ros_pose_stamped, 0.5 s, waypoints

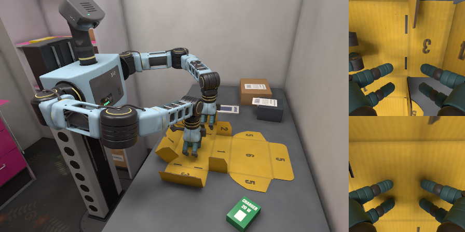R 463 -17 779, 0 0 -100, 0 100 0, 40, tips 19 -28 112, 19 28 112, -19 28 113, -19 -28 113. L 503 123 823, -1 0 -100, -1 100 0, 40, tips 19 28 112, 19 -28 113, -19 -28 112, -19 28 112. Base. Camera 622 -659 1342, -29 82 -50, 95 30 -7
right_pose: {position: {x: 0.4629, y: -0.0170, z: 0.7793}, orientation: {x: -0.002, y: 1.000, z: 0.000, w: 0.002}}
right_gripper: {position: 0.0403}
right_thumb: {thumb_x: 0.0186, thumb_y: -0.0282, thumb_z: 0.1125}
right_index: {index_x: 0.0186, index_y: 0.0283, index_z: 0.1125}
right_middle: {middle_x: -0.0186, middle_y: 0.0284, middle_z: 0.1126}
right_ring: {ring_x: -0.0186, ring_y: -0.0283, ring_z: 0.1126}
left_pose: {position: {x: 0.5032, y: 0.1233, z: 0.8225}, orientation: {x: 0.004, y: -1.000, z: 0.001, w: 0.003}}
left_gripper: {position: 0.0403}
left_thumb: {thumb_x: 0.0186, thumb_y: 0.0280, thumb_z: 0.1122}
left_index: {index_x: 0.0186, index_y: -0.0285, index_z: 0.1128}
left_middle: {middle_x: -0.0186, middle_y: -0.0280, middle_z: 0.1122}
left_ring: {ring_x: -0.0186, ring_y: 0.0280, ring_z: 0.1122}
base: {forward: 0.0000, left: 0.0000, turn_left: 0.000}

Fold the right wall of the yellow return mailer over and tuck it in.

right_pose: {position: {x: 0.4626, y: -0.0172, z: 0.7658}, orientation: {x: -0.003, y: 1.000, z: 0.001, w: 0.001}}
right_gripper: {position: 0.0487}
right_thumb: {thumb_x: 0.0186, thumb_y: -0.0319, thumb_z: 0.1152}
right_index: {index_x: 0.0186, index_y: 0.0381, index_z: 0.1163}
right_middle: {middle_x: -0.0186, middle_y: 0.0334, middle_z: 0.1146}
right_ring: {ring_x: -0.0186, ring_y: -0.0304, ring_z: 0.1147}
left_pose: {position: {x: 0.5702, y: 0.1235, z: 0.8178}, orientation: {x: 0.005, y: -1.000, z: 0.001, w: -0.001}}
left_gripper: {position: 0.0404}
left_thumb: {thumb_x: 0.0186, thumb_y: 0.0282, thumb_z: 0.1121}
left_index: {index_x: 0.0186, index_y: -0.0286, index_z: 0.1127}
left_middle: {middle_x: -0.0186, middle_y: -0.0288, middle_z: 0.1117}
left_ring: {ring_x: -0.0186, ring_y: 0.0288, ring_z: 0.1118}
base: {forward: 0.0000, left: 0.0002, turn_left: 0.000}
